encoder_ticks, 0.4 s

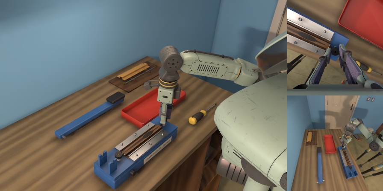R joints 64 99 -67 126 111 -102 -157, 580 4 99, 0 1 -100, 68 -73 0, 23. Torso joints 605. Base. Camera -90 548 793, 68 -45 -57, -53 -85 4
2776,3176,1286,3484,3316,885,265,23,605,0,0,2048

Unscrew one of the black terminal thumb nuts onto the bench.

2774,3188,1299,3473,3331,878,272,20,605,0,0,2048
